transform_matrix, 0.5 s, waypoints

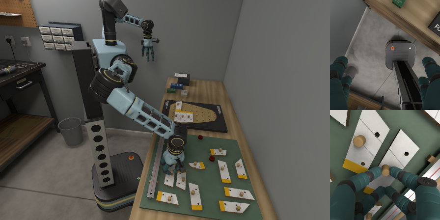R 166 -592 38, 0 14 -99, -100 3 0, 9, tips 19 -12 131, 19 14 131, -19 6 131, -19 -6 131. L 342 227 293, 0 0 -100, 0 -100 0, 112, tips 19 66 131, 19 -66 131, -19 -66 131, -19 66 131. Base. Camera -98 -1049 678, 36 76 -54, 91 -40 5
right matrix: -0.033 -0.999 0.001 0.166 -0.989 0.033 0.142 -0.592 -0.142 0.004 -0.990 0.038; gripper: 0.009; thumb: 0.019 -0.012 0.131; index: 0.019 0.014 0.131; middle: -0.019 0.006 0.131; ring: -0.019 -0.006 0.131
left matrix: 1.000 0.001 -0.001 0.342 0.001 -1.000 0.001 0.227 -0.001 -0.001 -1.000 0.293; gripper: 0.112; thumb: 0.019 0.066 0.131; index: 0.019 -0.066 0.131; middle: -0.019 -0.066 0.131; ring: -0.019 0.066 0.131
base: 0.000 0.000 0.000

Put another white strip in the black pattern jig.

right matrix: -0.033 -0.999 0.001 0.167 -0.989 0.033 0.142 -0.592 -0.142 0.003 -0.990 0.067; gripper: 0.000; thumb: 0.019 -0.009 0.130; index: 0.019 0.009 0.129; middle: -0.019 0.001 0.129; ring: -0.019 -0.001 0.129
left matrix: 1.000 0.001 0.000 0.342 0.001 -1.000 0.001 0.227 0.000 -0.001 -1.000 0.293
